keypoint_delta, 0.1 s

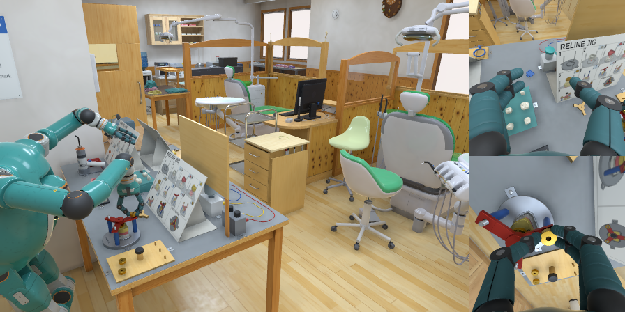R -440 700 1201, 3 100 0, 95 -2 32, 16, tips 0 -17 145, 12 15 146, -12 18 147. L -519 487 1554, 80 57 18, 25 -5 -97, 73, tips 0 46 145, 12 -45 147, -12 -44 147. Base. Camera 801, 0 35 94, 100 1 0

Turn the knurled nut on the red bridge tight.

R501500501511500515486500485t500508497i500492497m500490497 L500500500501500495499501504t500501500i500499500m500500500 B500500500
